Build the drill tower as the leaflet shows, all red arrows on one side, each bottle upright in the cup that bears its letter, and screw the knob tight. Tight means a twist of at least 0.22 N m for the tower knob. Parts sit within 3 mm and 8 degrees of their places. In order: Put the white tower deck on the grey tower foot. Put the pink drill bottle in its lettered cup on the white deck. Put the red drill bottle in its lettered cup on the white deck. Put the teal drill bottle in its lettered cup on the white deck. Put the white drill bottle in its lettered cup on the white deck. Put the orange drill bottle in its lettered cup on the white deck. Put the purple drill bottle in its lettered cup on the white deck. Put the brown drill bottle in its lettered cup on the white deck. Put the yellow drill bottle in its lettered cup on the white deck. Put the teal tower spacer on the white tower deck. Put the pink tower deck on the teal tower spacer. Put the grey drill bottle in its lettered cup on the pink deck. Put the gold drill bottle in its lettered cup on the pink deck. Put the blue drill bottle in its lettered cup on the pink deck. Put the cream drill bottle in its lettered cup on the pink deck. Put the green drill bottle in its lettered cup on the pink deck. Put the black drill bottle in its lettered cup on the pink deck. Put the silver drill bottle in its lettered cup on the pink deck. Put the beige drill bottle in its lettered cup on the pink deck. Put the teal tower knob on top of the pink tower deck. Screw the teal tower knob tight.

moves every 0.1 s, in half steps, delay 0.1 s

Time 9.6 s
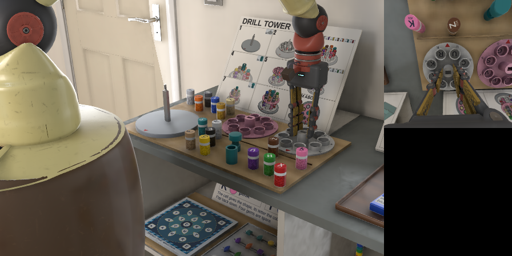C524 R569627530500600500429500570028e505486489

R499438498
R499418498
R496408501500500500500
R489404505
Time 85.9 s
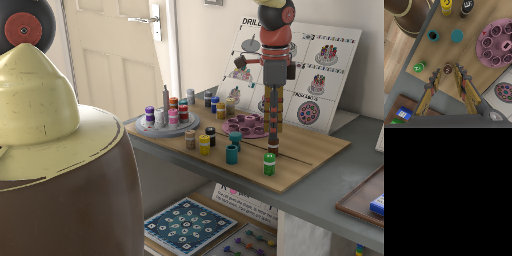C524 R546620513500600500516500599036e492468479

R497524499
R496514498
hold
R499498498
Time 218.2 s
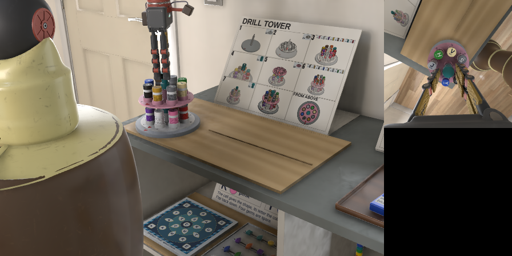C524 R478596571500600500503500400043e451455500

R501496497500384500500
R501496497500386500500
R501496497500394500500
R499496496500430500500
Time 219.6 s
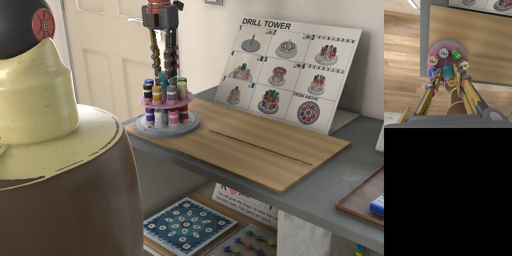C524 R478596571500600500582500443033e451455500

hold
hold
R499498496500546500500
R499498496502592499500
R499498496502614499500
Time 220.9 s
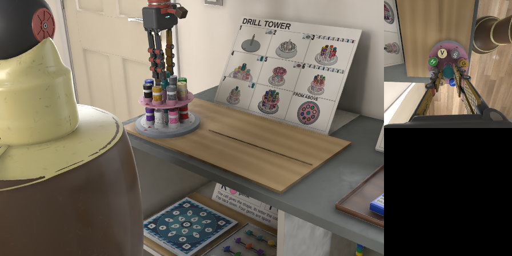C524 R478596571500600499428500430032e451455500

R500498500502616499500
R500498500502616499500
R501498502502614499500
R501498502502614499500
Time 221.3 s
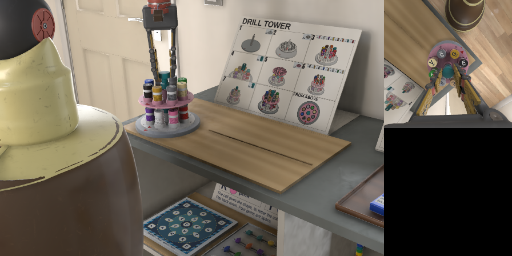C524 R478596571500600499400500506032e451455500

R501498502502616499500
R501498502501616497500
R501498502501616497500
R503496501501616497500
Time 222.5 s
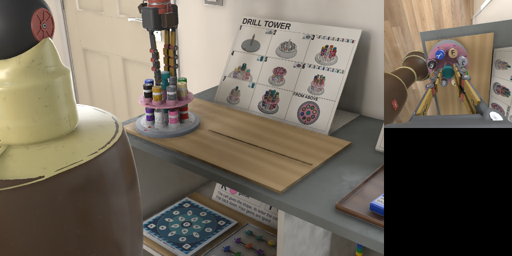C524 R477596571499600500582501557032e451456500

R502496496501608497500
R501496497501568497500
R501496497501528497500
hold
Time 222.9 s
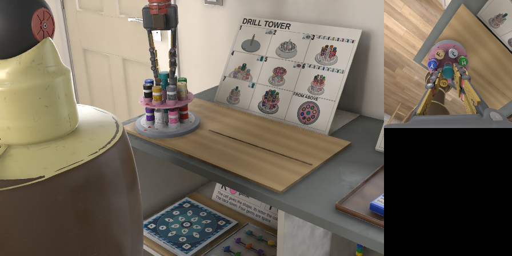C524 R478596571499600500600501490032e451455500

hold
R501496497500498500514
R501496497500498500511
hold
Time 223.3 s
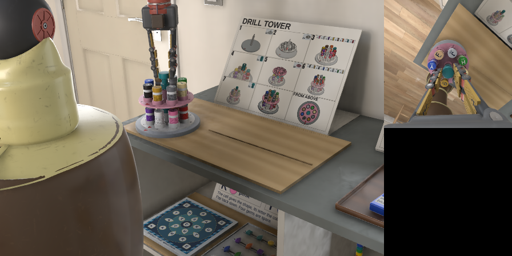C524 R478596571499600500599501488032e451455500

hold
hold
hold
R501498497500494500500
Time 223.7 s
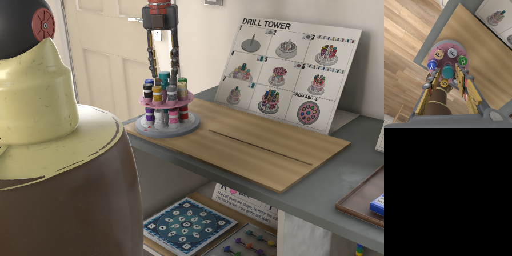C524 R478596571500600500599500488043e451455500

R501498497500456500500
R499496496500412500500
R499496496500388500500
R499496496500384500500
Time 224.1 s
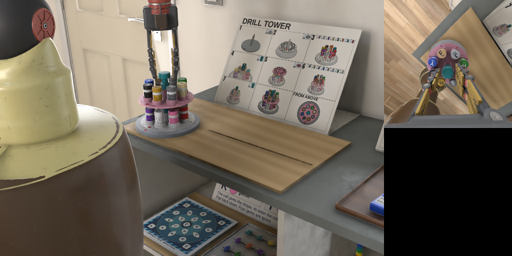C524 R478596571500600500598500519043e451455500

R501496497500384500500
R501496497501384502500
R501496497501386502500
R501496497500386500500
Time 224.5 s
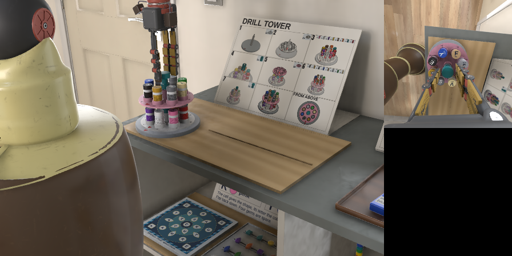C524 R478596571500600500552500585043e451455500

R501496497500384500500
R501498497500384500500
R501498497500384500500
R499496496500384500500
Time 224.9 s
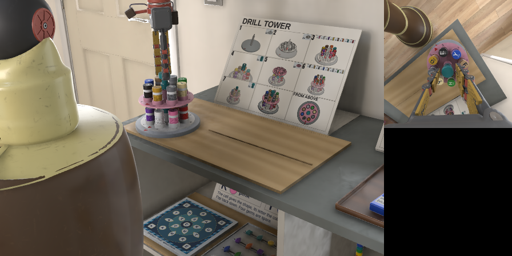C524 R478596571500600500473500596043e451455500

R499496496500386500500
R501496497500386500500
R501498497500384500500
R499496498500384500500
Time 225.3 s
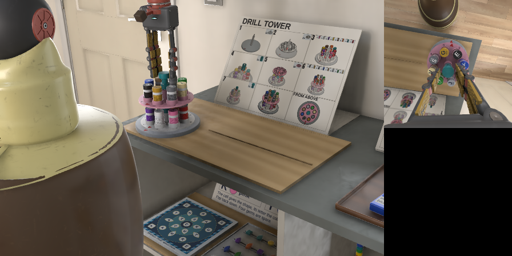C524 R478596571500600500411500545043e451455500

R501496497500384500500
R501496497500384500500
R501496497500386500500
R499496498500386500500
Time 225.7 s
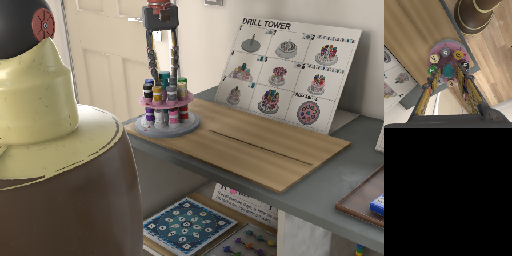C524 R478596571500600500407500464043e451455500

R499496498500384500500
R499498496500384500500
R499496496500384500500
R501496497500384500500
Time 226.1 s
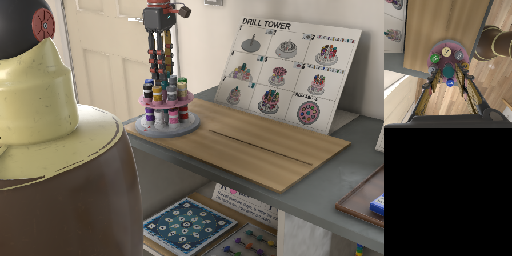C524 R478596571500600500463500407043e451455500

R501496497500386500500
R501498497500386500500
R501496497500384500500
R501496497500392500500
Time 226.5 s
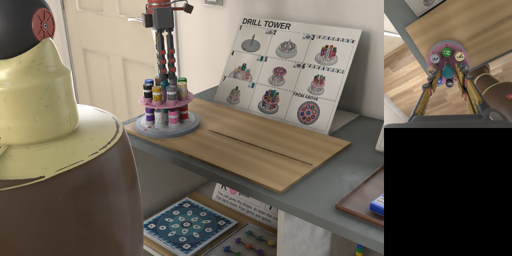C524 R478597571500600500543500410043e451455500

R499496496500430500500
hold
hold
R499496498501500502481
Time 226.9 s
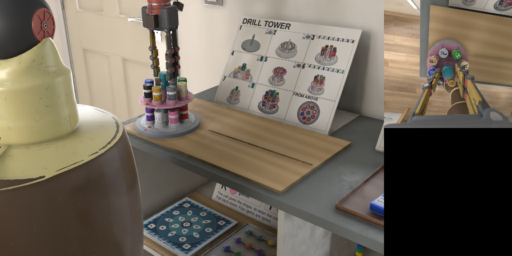C524 R478596571501600500582500443043e451455500

hold
R501496497
hold
hold
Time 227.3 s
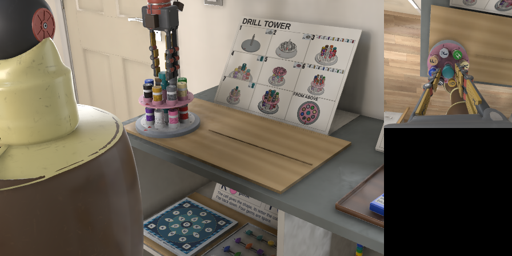C524 R478596571500600500582500443037e451455500

hold
hold
hold
R501496497500546500500
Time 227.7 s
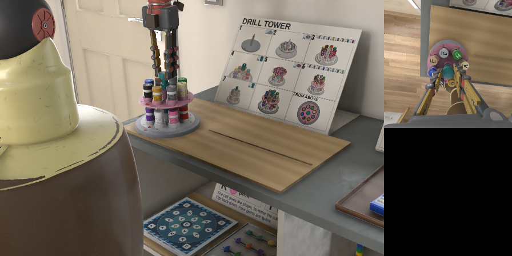C524 R478596571500600500582500443032e451455500

R501496497500592500500
R501496497500616500500
R499496498500616500500
R499496498500616500500
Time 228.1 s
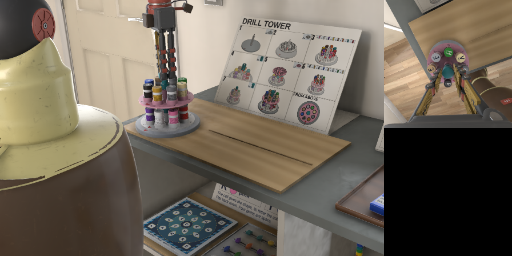C524 R478596571500600500533500406032e451455500

R499496498500616500500
R499496498500616500500
R499496498500616500500
R500496500500616500500
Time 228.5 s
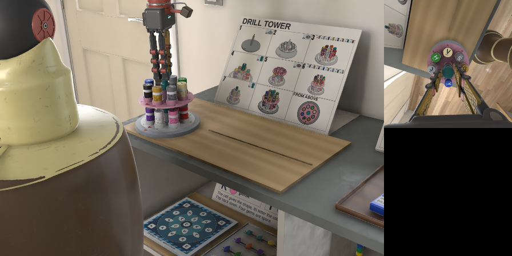C524 R478596571500600500453500412032e451455500

R500496500500616500500
R500496500500616500500
R500496500500616500500
R500496500502616499500
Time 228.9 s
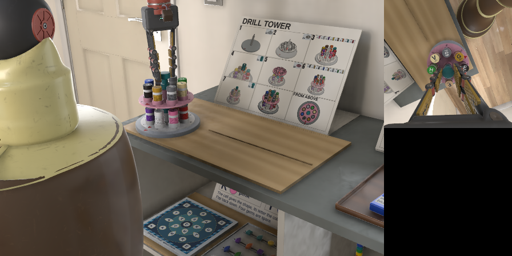C524 R478597571500600499403500475032e451455500

R500496500502616499500
R501496502502616499500
R501496502502614499500
R501496502502616499500
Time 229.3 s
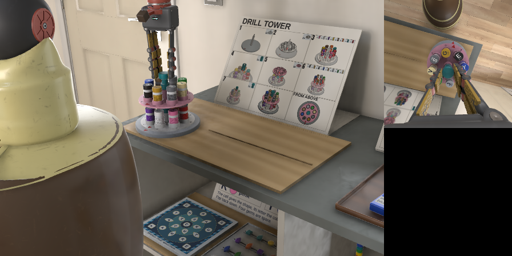C524 R478597571499600499416500555032e451456500

R503496501501616497500
R503496501501616497500
R503496501501616497500
R502496499501616497500
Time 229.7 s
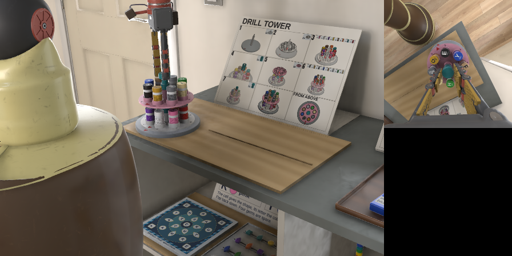C524 R477597571499600500484500599032e451456500

R502496499501616497500
R503496498502616499500
R503496498502616499500
R503496498502616499500
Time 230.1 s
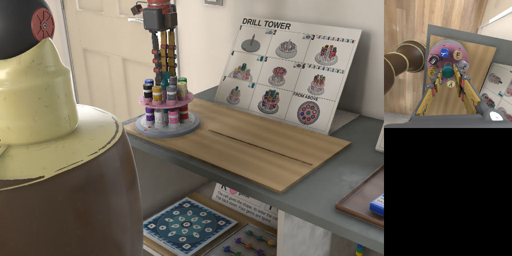C524 R477597571500600500562500579032e451456500

R503496498499614498500
R502496496499616498500
R501496497501608497500
R501496497502570499500
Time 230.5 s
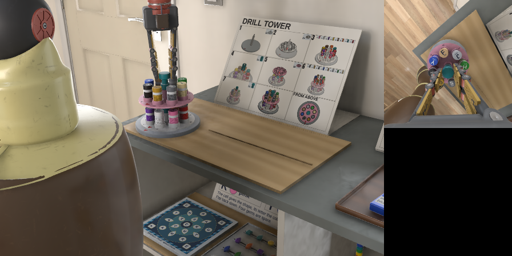C524 R478597571499600500600501508032e451456500

hold
hold
R501496497499500498500
hold
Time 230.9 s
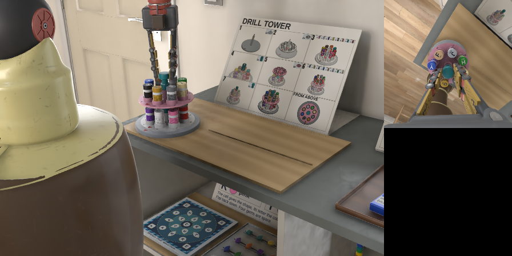C524 R478597571500600500599500487032e451455500

hold
R501496497502500499515
R501496497502500499511
hold
hold
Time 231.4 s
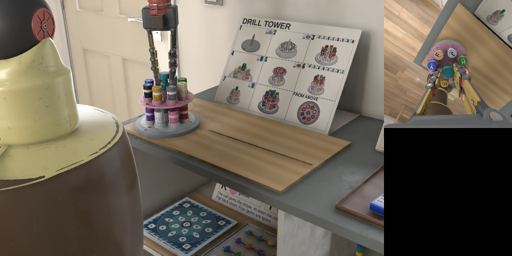C524 R478597571500600500599500487034e451455500

hold
hold
R499498496500492500500
R499498496500454500500
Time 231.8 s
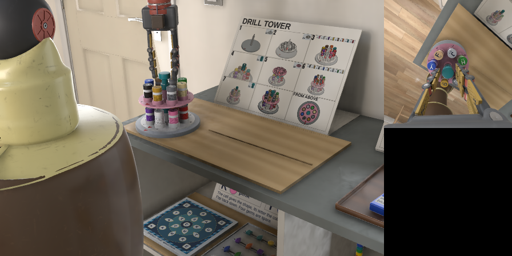C524 R478597572500600500599500487043e451455500

R499496496500412500500
R501496497500390500500
R501496497500386500500
R501496497500384500500
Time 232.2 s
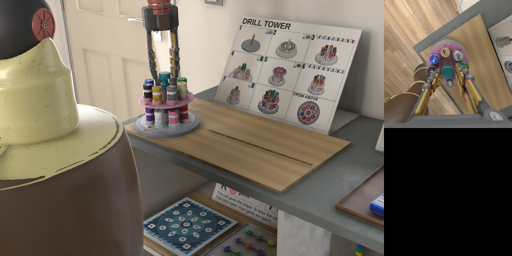C524 R478597571500600500588500547043e451455500

R501496497500384500500
R501496497500384500500
R499496496500384500500
R499496496498384501500
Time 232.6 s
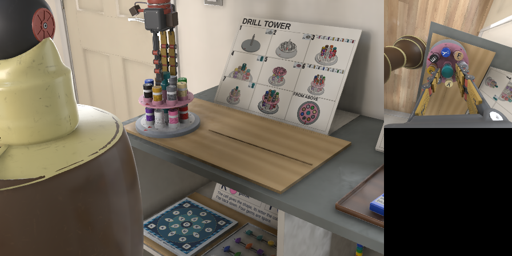C524 R478597571500600500535500594043e451455500

R501496497498386501500
R501498497500386500500
R501498497501384502500
R499496496501384502500
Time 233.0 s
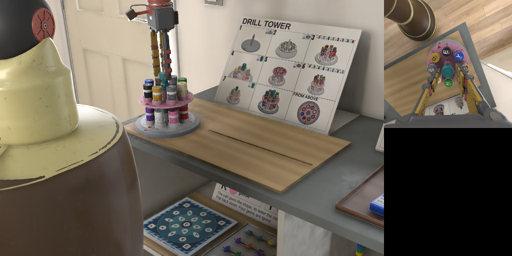C524 R478597571500600500455500589043e451455500

R501496497500384500500
R501496497500384500500
R499496498500384500500
R499496498500386500500
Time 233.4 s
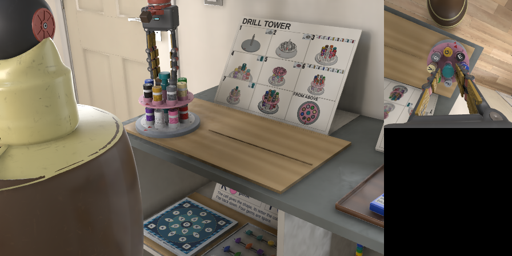C524 R478597571500600500404500526043e451456500

R501496497500386500500
R501496497500384500500
R501496497500384500500
R501496497500384500500
